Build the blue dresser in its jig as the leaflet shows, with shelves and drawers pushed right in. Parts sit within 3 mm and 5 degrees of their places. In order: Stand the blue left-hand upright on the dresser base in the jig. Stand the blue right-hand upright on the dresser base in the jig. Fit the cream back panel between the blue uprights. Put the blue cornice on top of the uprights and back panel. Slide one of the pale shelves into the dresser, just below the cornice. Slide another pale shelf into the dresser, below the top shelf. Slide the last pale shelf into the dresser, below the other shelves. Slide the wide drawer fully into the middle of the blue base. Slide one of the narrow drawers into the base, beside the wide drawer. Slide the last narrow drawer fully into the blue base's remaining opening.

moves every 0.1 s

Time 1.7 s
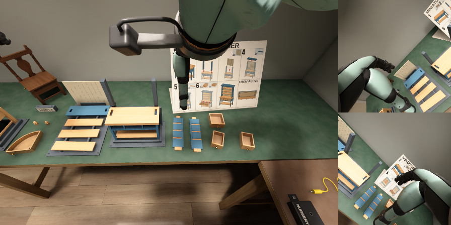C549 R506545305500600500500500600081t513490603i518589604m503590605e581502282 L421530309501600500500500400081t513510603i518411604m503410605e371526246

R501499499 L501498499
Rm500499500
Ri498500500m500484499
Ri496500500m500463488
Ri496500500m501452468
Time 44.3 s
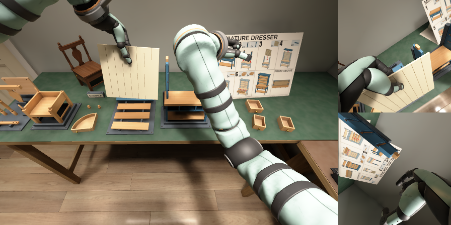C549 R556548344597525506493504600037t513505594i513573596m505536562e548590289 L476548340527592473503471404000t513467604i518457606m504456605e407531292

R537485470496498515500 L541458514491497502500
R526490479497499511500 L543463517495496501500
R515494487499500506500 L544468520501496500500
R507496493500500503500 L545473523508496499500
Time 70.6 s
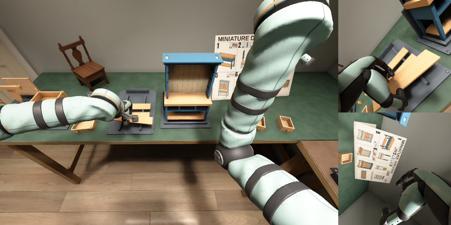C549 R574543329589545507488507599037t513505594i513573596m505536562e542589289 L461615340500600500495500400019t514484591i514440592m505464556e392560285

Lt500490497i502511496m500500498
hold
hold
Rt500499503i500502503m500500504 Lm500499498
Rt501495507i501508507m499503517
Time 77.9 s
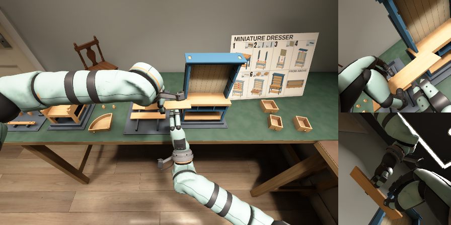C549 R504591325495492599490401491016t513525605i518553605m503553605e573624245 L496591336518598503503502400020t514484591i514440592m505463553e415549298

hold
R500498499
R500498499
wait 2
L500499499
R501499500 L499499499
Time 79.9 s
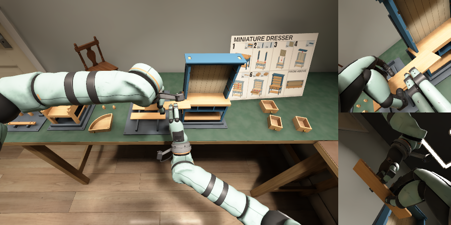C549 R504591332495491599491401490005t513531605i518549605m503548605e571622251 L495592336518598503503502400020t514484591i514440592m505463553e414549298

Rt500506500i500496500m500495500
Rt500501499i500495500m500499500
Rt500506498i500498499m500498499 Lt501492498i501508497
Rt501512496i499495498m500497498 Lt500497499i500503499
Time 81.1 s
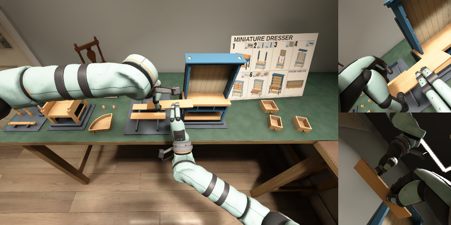C549 R507589333502489599484402490000t513534604i517547605m504546605e571623250 L492588337517599503503502400030t512490591i513432591m505463559e412546297

R533479504502513490500 L479522517499501506500
R542475506502509495500e525496497 L474535522499501507500
R548472507501503502500e532491501 L473542524499501507500
R549472507500497509500e535488502 L474542523499501507500
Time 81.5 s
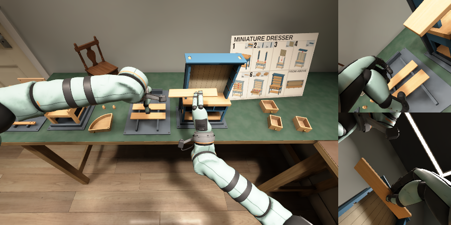C549 R526578335510488599480403490000t513534604i517547605m504546605e581621247 L480604347506600500501500400030t513490591i513431591m505463562e409554295

R547473507499492513500 L476537521500501506500
R538477509499492513500 L482527515501501505500
R527483510499494510500 L489516508501501503500
R515490509499497506500 L494507503500500501500
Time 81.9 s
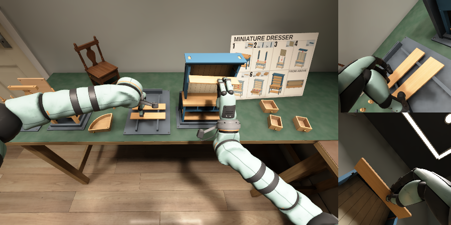C549 R541570340501491600497400491000t513534604i517547605m504546605e594614249 L473616353500600500499500400030t513490591i513431591m505463562e407561294

R506495507500499503500
hold
hold
hold
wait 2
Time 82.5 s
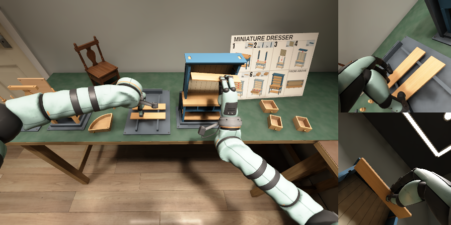C549 R542570341501491600499400491000t513534604i517547605m504546605e595613250 L473616354500600500500500400030t513490591i513431591m505463562e407561294

hold
hold
R498498500500500495500 L500502499
R497498501499501491500 L500507499
R499498501 L500513499
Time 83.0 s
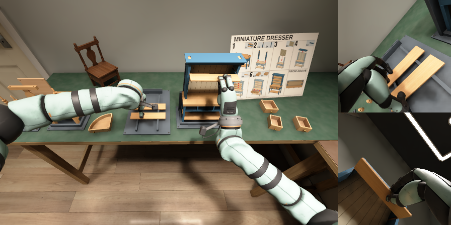C549 R541570342501492600491401492000t513534604i517547605m504546605e596613250 L473618354500600500500500400030t513490591i513431591m505463562e408562294

R500498501500500498500 L500518499
L499519500e504509500
L498516500
L499510499
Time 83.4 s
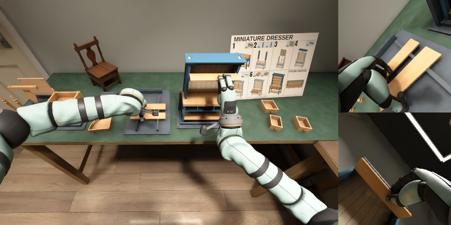C549 R541570342501492600490401492000t513534604i517547605m504546605e596612251 L473626354500600500500500400030t513490591i513431591m505463562e409566294

L500506498t500499499i500503500
Lt500496499i500505500
L501499499
Lt500495500i500505500
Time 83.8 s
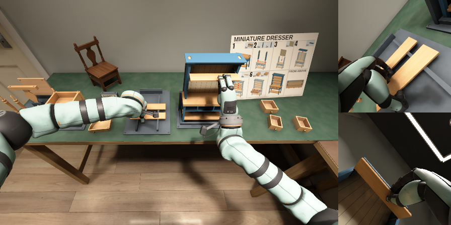C549 R541570342501492600491401492000t513534604i517547605m504546605e596612251 L473628354500600500500500400025t513487590i513436591m505463562e409567294

Li501505500
Lt501497500i501505500
Lt501498500i501505500
Lt500501500i500501500
L500499499t499498500i500503499m500500499
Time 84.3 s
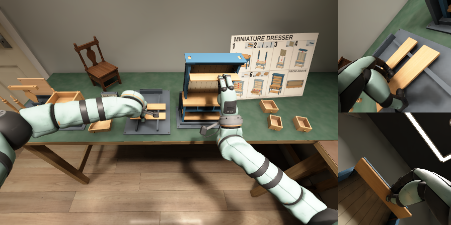C549 R541570342501492600491401492000t513534604i517547605m504546605e596612251 L473628354500600500500500400021t514485591i514440592m505463562e409567294

R500498500501501500500 Lm500500498
R500498501 Lt500496499i500504499m500500497
R500499502t500515494m500493497 Li501505499
R500499504 Lt500496498i501506498m500500498
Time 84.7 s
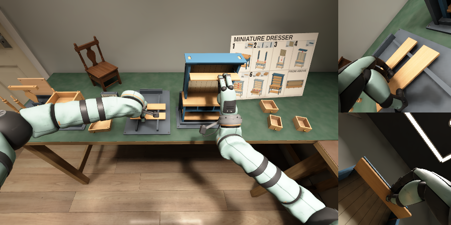C549 R541570343502491600491401491000t513534604i517547605m504546605e596612252 L473628354500600500500500400020t513484591i514440592m505463559e409567294

R500498506 Lt500495499i501507498m500500498
Lm500500497
Lt500494498i501508497
hold
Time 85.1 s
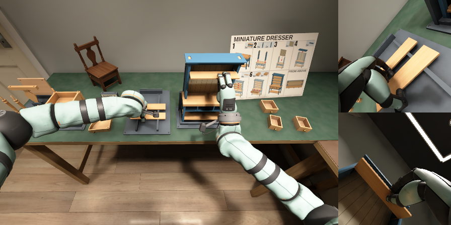C549 R541570345502491600491401491000t513534604i517547605m503546605e596612253 L473627354500600500500500400020t513484591i514440592m505463556e409567294

Lt500493498i501509497m500500498
R499499500 Lt501492498i502510497
R499499504
R499498508 Li502510496m500499498
R499498514499500500500
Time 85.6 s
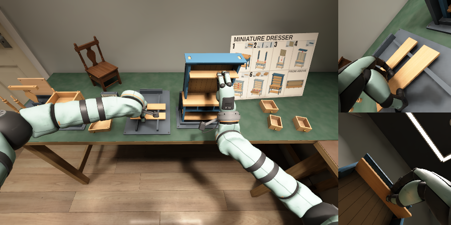C549 R541570347502491600490401491000t513534604i517547605m503546605e595611254 L473627354500600500500500400020t514484591i514440592m505463554e409567294

R500499517
R500498512
R500498506t500511496i500493497m500495497
R500498503t500504499i500497499m500498499
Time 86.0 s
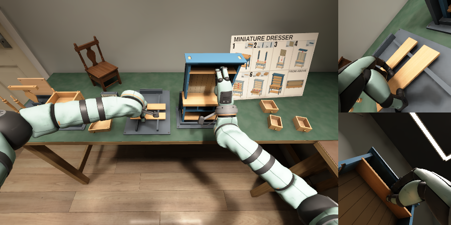C549 R541570353502492600490401492000t513534604i517547605m503546605e594610258 L473627354500600500500500400021t514484591i514440592m505462553e409567294

Rt500499500i500501500m500501500
R499499500t500499500
Rt500499500i500502500m500502500
Rt500498500i500502500m500503500
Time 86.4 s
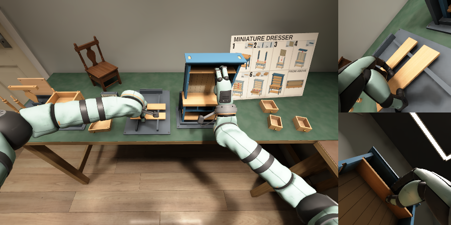C549 R541570353502492600491401492004t512532605i517549605m503548605e593610259 L473627354500600500500500400021t514484591i514440592m505462553e409567294

Rt500494500i500506500m500506500
Rm500505500
Ri500503500m500503500
Ri500499500
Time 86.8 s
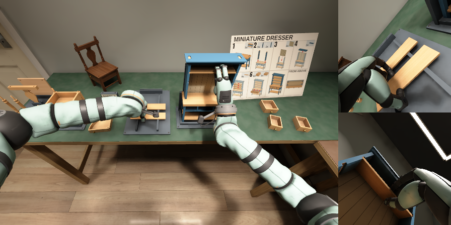C549 R541570353502492600491401492014t512526605i517553605m503553605e593610259 L473627354500600500500500400021t514484591i514440592m505462553e409567294

hold
L500499499t500491497i501511496
Ri501500500 L500497499
R500498497 L499491498
R500498491 L497481497502500500500
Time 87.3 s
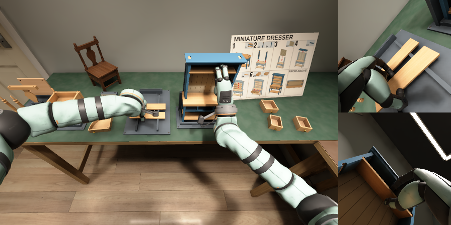C549 R541570352502492600491401492014t512526605i518553605m503553605e593610258 L473625353500600500500500400021t514484591i514440592m505462553e409566293

R499499482e505502491 L494471494505500498500
R496502471 L486462488511499495500
R490507463t500499500i500501500m500501500 L483456481514499494500
R480515458500499500500 L490452474514499493500
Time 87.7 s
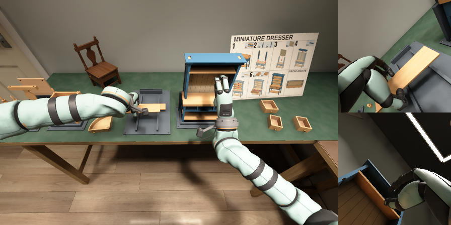C549 R538573339501492600491401492015t512526605i518553605m503553605e594613250 L467608348507598517501517401021t514484591i514440592m505462553e398561289

R471522457 L502452470510499494500e483482490
R465527460501499500500 L518457470503499497500e503479504
R462529466501498500500 L534465474496500500500e522480518
R462530475 L546478480491501502500e538483526
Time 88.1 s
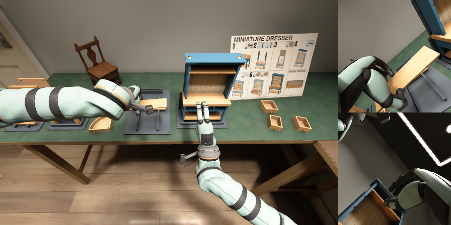C549 R522585324500492600491401492016t512525605i518554605m503554605e586622239 L478591337511598519503519402021t514484591i514440592m505462553e398552290

R464529485500498500500 L552491487489501503500
R471522495 L553502493490500503500
R480514503 L546509497492500503500
R490506506 L532508500495501501500
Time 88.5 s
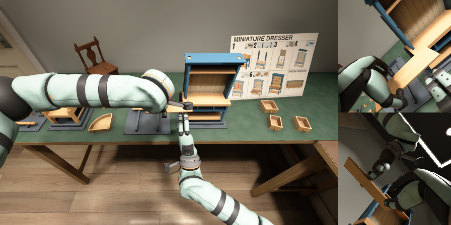C549 R511594322499491600491401491016t512525605i518554605m503554605e576625239 L498594334506600505502505400021t514484591i514440592m505462553e419549300

R496501505 L518506500498501500500
L507502499
hold
hold
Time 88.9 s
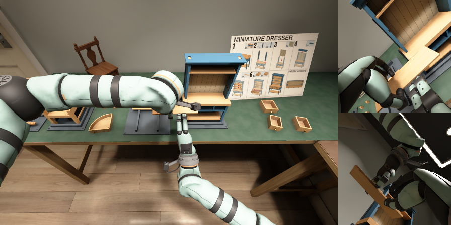C549 R510595324498492600491401492016t512525605i518554605m503554605e575625240 L502595334506600504501504400021t514484591i514440592m505462553e425550301

hold
R500499502502500500500
R500500505504499499500
R500499509503499499500
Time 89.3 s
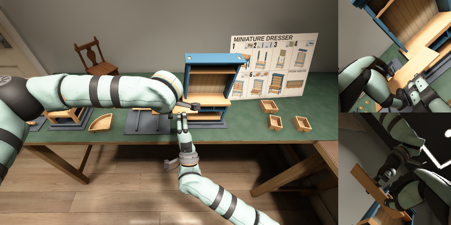C549 R510595325497488599490401488016t512525605i518554605m503554605e575624242 L502595334506600504501504400021t514484591i514440592m505462553e424550301

R500498512502500500500e500496516
R499497510501500500500e499496514
R499498507t500504500i500498500m500497500
R500498503t500507500i500496500m500495500
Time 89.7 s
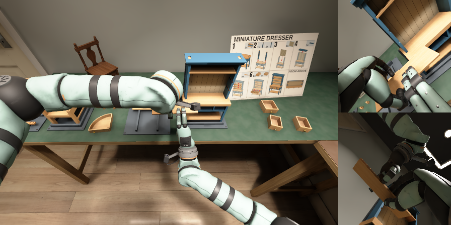C549 R510594330497487599490401487014t512527605i518553605m503553606e575623247 L502595334506600504501504400021t514484591i514440592m505462553e424550301

R500498501i500496500m500494500
Rt500506500i500495500m500494500
Rt500506500i500495500m500494500
Rt500505500i500495500m500494500
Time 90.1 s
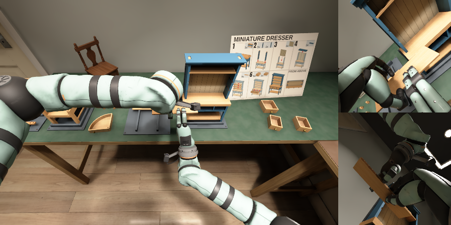C549 R510594330497487599490401487003t512532606i518548606m503546606e575623247 L501595334506600504501504400020t514484591i514440592m505462553e424550301

Rt500503499i500497500m500498499
Rt501509497i499497498m501497498 Lt499493498i502508497
R499498499t502515494i499494497m501496497 Lt500498499i501503499
Rt502518493i499491496m501494497 L499499499t500501500i500499500
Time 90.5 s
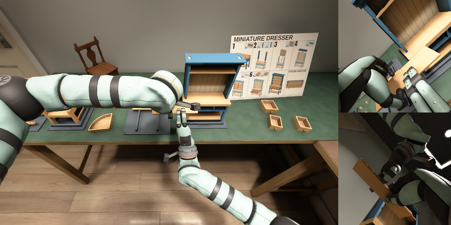C549 R510594330497487599490401487000t512534605i518547605m504546606e575623247 L501595334506600504501504400020t514484591i514440592m505462553e424550301

Lt500502500
R499499499 L499498499t500503500i499498500
L499494499t500503500i499497500
R501498499 L499490499t499505500i499493500m500501502
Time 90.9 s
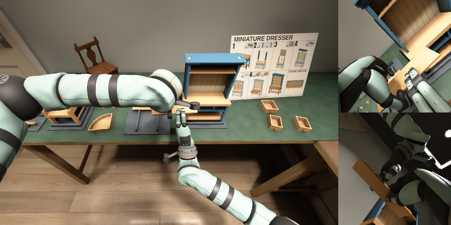C549 R510594330497487599490401487000t513534605i518547605m504546606e575623247 L501594334506600504501504400025t514487591i513437592m505462553e424550301

R507494501497499499500 L497486500i499493500m500501505
R517490503494498497500 L494485504t500500499i500497499m500502506
R531484506492498496500 L487496514499500501500t500501499i500498499m500501506
R543479509492498497500 L479511524499500502500m500500505
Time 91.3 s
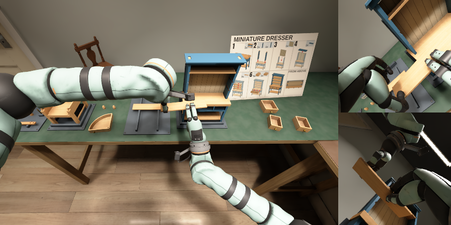C549 R520590333494497600486401497000t513534605i518547605m504546606e583621245 L497591339505600503501503400028t513489591i513432591m505464560e421548300

R547476511497500502500e536485500 L474522531499500502500t500501500
R546477512502503506500e527486504 L470528535499500502500
R538481514506505508500 L469531537499501502500
R527486514507505508500 L469531537499501502500
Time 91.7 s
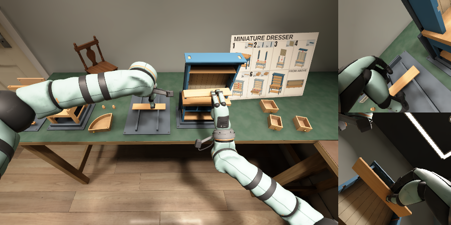C549 R539581338498494600495400493000t513534605i518547605m504546606e595615245 L484604355502600501500501400030t513490591i513431591m505463562e415557298

R515491511505504505500 L470528534
R507495507 L474525530500500501500
R502498503501501501500 L481518522500500502500
L488511513
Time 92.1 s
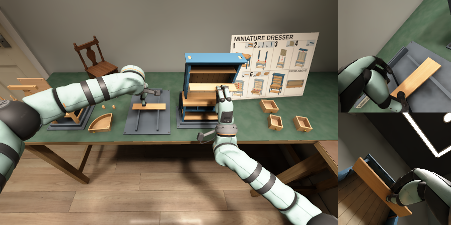C549 R542579341501490600498401490000t513534605i518547605m504546606e595614248 L474614367500600499500499400030t513490591i513431591m505463562e415563297

L495504506
L499500501
L500498499
hold
hold
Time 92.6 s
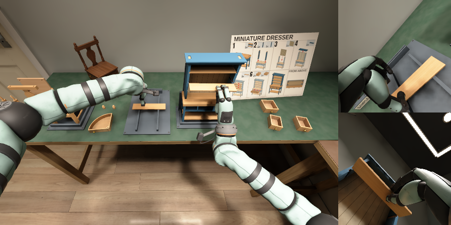C549 R542579341501490600498401490000t513534605i518547605m504546606e595615248 L473615368500600500500500400030t513490591i513431591m505463562e415564297

R499498501499500499500 L500502499
R499497503499500497500 L500507499
R499497503 L499513499
R499498503 L499518499
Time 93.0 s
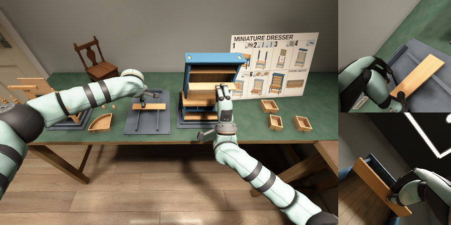C549 R542579343501491600495401491000t513534605i518547605m504546606e595614249 L473619368500600500500500400030t513490591i513431591m505463562e416566297

R499498505 L499518499501501500500
R500498506 L499516499
R500498503 L499511498
L500505498t500498500i500503500
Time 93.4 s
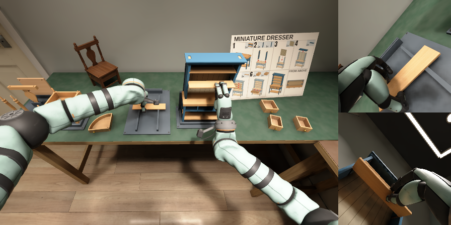C549 R542579345501491600495401491000t513534605i518547605m504546606e594613250 L473627368500600501499501400030t513490591i513431591m505463562e416570296

L500502499t500495500i500505500
Rt502515494m500493496 L501500499
Lt501495500i501505500
Li501505500
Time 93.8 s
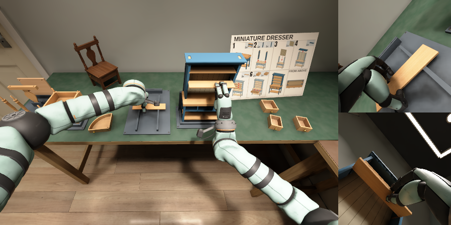C549 R541579345501491600495401491000t513534605i518547605m504546606e594613251 L473628368500600501499501400023t513485591i513436591m505463562e417571296

Li501505500
Lt500501500i500501500
R500499500 Lt499500499i500502499
R500499503499500500500 Lt499498499i500502499m500500498
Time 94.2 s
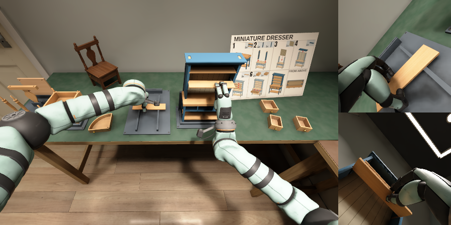C549 R542579345501491600495401491000t513534605i518547605m504546605e594613251 L473627368500600501499501400021t514485591i514439591m505463562e417570296

R499498508 Lt500497499i501504499m500500497
R499498514 Lt500496499i500504499
R500498517499499500500 Li501506499m500500497
R500498512 Lt501496499m500500497
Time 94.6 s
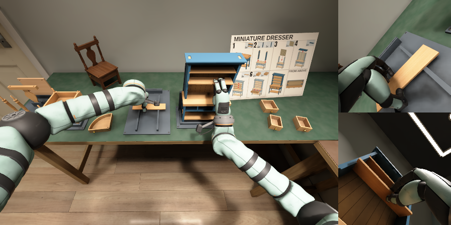C549 R542579351501492600495400492000t513534605i518547605m504546605e593612255 L473627368500600501499501400020t513484590i514439591m505463559e417570296

R500498506t501512496i499494498m500495498 Lt500495499i501507498
R500498503t500504499i500498499m500498499 Lt500494499i501508498m500500498
Rt500499500i500501500m500501500
R500499500t500499500i500501500m500501500 Lt500493498i501509497m500500498
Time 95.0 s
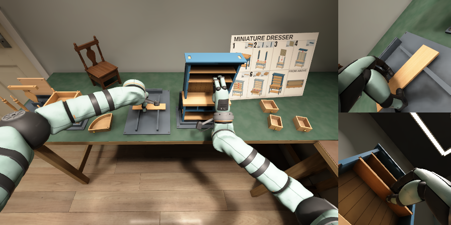C549 R542579353500493600495400493002t512533605i518548605m504547606e593611256 L473627368500600501499501400020t514484591i514439592m505463556e417570296

Rt500498500i500502500m500502500
Rt500498500i500502500m500502500 Lt501492498i502510497m500500498
Rt500493500i500506500m500506500
Rt500493499i500506500
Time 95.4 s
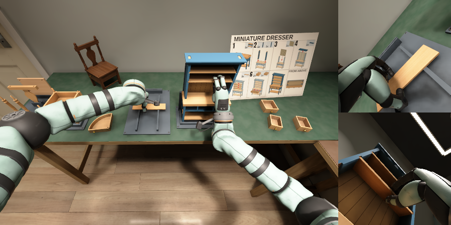C549 R542579354500493600495400493008t512530605i518550605m504550606e593611257 L473627368500600501499501400020t514484591i514440592m505463554e417570296

Ri500504500 Lm500499499
Ri500501500
Rt500499500i500499500 L500499499
L500497499t500491497i501510496m500500499
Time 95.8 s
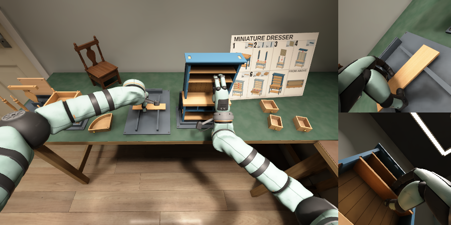C549 R542579353500493600495400493017t512525604i518554605m504554606e593611257 L473627368500600501499501400020t514484591i515440592m505462553e417570296

R499498498m500500499 L500492498
R499498493 L501483497501500499500e497490501
R500498484500500499500 L502473493504501499500
R502498472e510503483 L504461484510504498500
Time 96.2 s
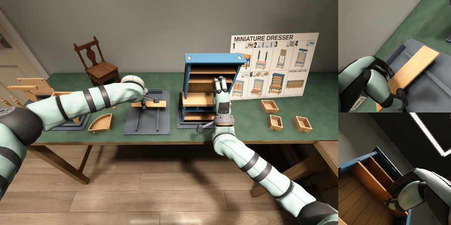C549 R542579349500493600494400493017t512525604i518553605m504554605e593612254 L474619366501600506498506400020t514484591i514440592m505462552e414567295

R502500461501500499500e513504475 L508455474516506496500
R501504452501499498500 L514454467519507495500
R499510448501498498500 L520457464518507495500
R494519454502498498500 L528462464515506496500
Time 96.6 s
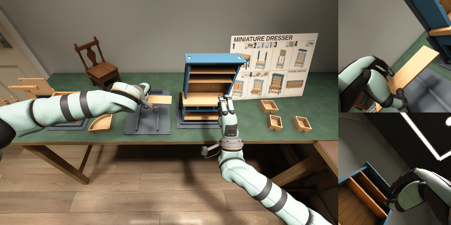C549 R541583328498493600492401492017t512525604i518553605m504554605e600615239 L481600353510594531489532406020t514484591i514440592m505462552e404564292

R489525466502498497500 L536467465512505496500
R488524484 L543475468506502496500e525503512
R489519498501498498500 L548482473500499497500e540502518
R493510504 L552490478493496499500e554501519
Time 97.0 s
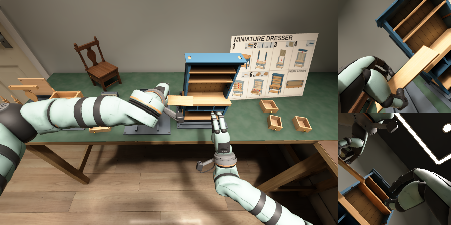C549 R536593323496491599489401490017t512525604i518553605m504554605e598617233 L501590340515592536490538408020t514484591i514440592m505462552e415564297

R497503505 L555497483486494500500e563498517
R499498503 L555502488481492501500e566494511
L549506492480491501500e562494505
L535505495484493501500
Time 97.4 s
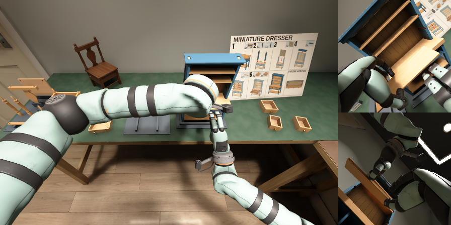C549 R536593324495491599489401490017t512525604i518553605m504554605e597617235 L523593335509599511501511401020t514484591i514440592m505462552e442563301

L520504497490496500500
L507501498495498500500
L500499499
hold
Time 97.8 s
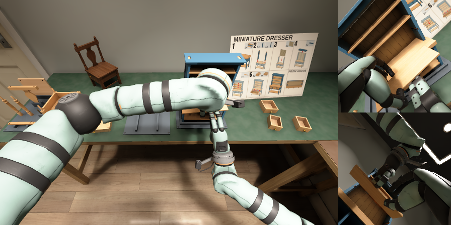C549 R536593324495491599489401490017t512525604i518553605m504554605e597617235 L527594334508600505504504400020t514484591i514440592m505462552e450562301

L499498499501500499500
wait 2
R499499499
hold
L498499499
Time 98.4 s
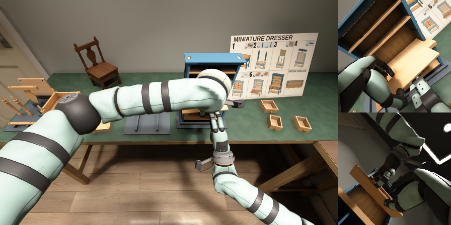C549 R536593324495491599489401490017t512525604i518553605m504554605e597617235 L527594334509599505504505400020t514484591i514440592m505462552e450562301

hold
L498498500
hold
hold
hold
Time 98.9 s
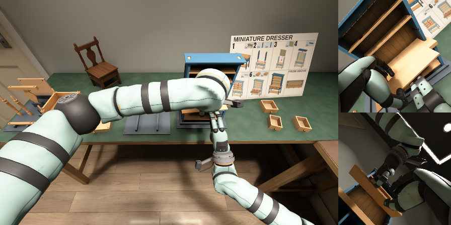C549 R536593324495491599489401490017t512525604i518553605m504554605e597617235 L527594334509599505504505400020t514484591i514440592m505462552e449562301

R499498501501500499500
R498498504503499498500
R498498509503499498500
R497497513
